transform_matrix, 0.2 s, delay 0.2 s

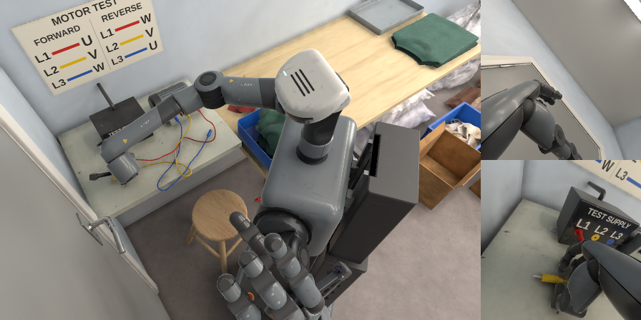R 651 -6 -1, 20 10 -98, 49 -87 1, 8, tips 18 29 107, 25 64 109, 6 44 75, -13 40 66. L 92 334 682, 72 -38 58, 36 -52 -78, 96, tips 17 13 122, 29 -106 123, 6 -107 125, -18 -107 121. Base. Camera 61 448 986, 18 -53 -83, -95 -31 -1
right matrix: 0.848 0.492 0.198 0.651 0.482 -0.871 0.101 -0.006 0.222 0.010 -0.975 -0.001; gripper: 0.008; thumb: 0.018 0.029 0.107; index: 0.025 0.064 0.109; middle: 0.006 0.044 0.075; ring: -0.013 0.040 0.066
left matrix: -0.595 0.360 0.719 0.092 -0.769 -0.516 -0.378 0.334 0.234 -0.777 0.584 0.682; gripper: 0.096; thumb: 0.017 0.013 0.122; index: 0.029 -0.106 0.123; middle: 0.006 -0.107 0.125; ring: -0.018 -0.107 0.121
base: 0.000 0.000 0.000

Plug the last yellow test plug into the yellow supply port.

right matrix: 0.848 0.492 0.198 0.651 0.482 -0.871 0.101 -0.006 0.222 0.009 -0.975 -0.001; gripper: 0.002; thumb: 0.018 0.033 0.107; index: 0.025 0.058 0.109; middle: 0.006 0.044 0.074
left matrix: -0.594 0.359 0.720 0.092 -0.770 -0.514 -0.379 0.334 0.234 -0.779 0.582 0.682; index: 0.029 -0.106 0.124
base: 0.000 0.000 -0.001
